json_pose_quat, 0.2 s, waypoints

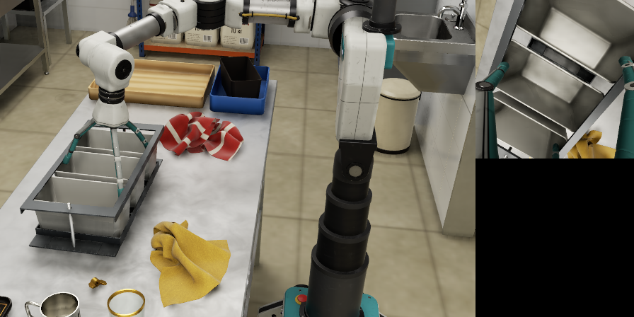R 618 137 87, 11 0 -99, -99 4 -11, 175, tips 0 -110 194, 116 70 179, -117 70 179. Base. Camera 173 1416 926, 8 -85 -51, -99 -11 3
{"arm": {"position": [0.618, 0.137, 0.087], "rotation": [0.040, -0.693, 0.719, -0.039], "gripper": 0.175, "thumb": [0.000, -0.110, 0.194], "index": [0.116, 0.070, 0.179], "middle": [-0.117, 0.070, 0.179]}, "base": [0.000, 0.000, 0.000]}

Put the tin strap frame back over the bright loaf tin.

{"arm": {"position": [0.619, 0.134, 0.090], "rotation": [0.040, -0.693, 0.719, -0.040], "thumb": [0.000, -0.143, 0.173], "index": [0.123, 0.086, 0.167], "middle": [-0.123, 0.087, 0.166]}}
